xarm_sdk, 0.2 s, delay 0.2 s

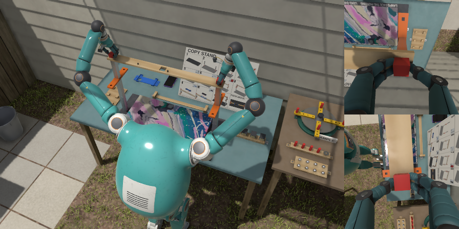R 471 -191 1243, 2 26 -97, 100 -3 1, 26, tips 0 -21 145, 12 22 147, -12 22 146. L 474 502 1242, 25 -1 -97, 1 100 -1, 26, tips 0 21 145, 12 -21 146, -12 -21 147. Base. Camera -724 -465 2346, 59 29 -75, 39 -92 -4
right.set_servo_cartesian([470.9, -191.2, 1243.0, 179.6, -14.8, 88.2])
right.set_gripper_position(173)
right.move_thumb(0.0, -20.7, 144.9)
right.move_index(11.5, 21.8, 146.6)
right.move_middle(-11.5, 22.3, 146.0)
left.set_servo_cartesian([474.0, 502.5, 1242.0, -179.7, 14.6, 179.4])
left.set_gripper_position(172)
left.move_thumb(0.0, 21.4, 145.0)
left.move_index(11.5, -21.5, 146.5)
left.move_middle(-11.5, -21.1, 146.7)
base.move(0.0, 0.0, 0.0)

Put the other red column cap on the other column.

right.set_servo_cartesian([471.0, -191.1, 1242.3, 179.7, -14.8, 88.2])
right.set_gripper_position(190)
right.move_thumb(0.0, -22.9, 145.1)
right.move_index(11.5, 24.0, 146.6)
right.move_middle(-11.5, 24.5, 146.0)
left.set_servo_cartesian([474.1, 502.6, 1241.7, -179.7, 14.5, 179.4])
left.set_gripper_position(189)
left.move_thumb(0.0, 23.5, 145.2)
left.move_index(11.5, -23.7, 146.5)
left.move_middle(-11.5, -23.4, 146.8)
base.move(0.1, 0.0, 0.0)
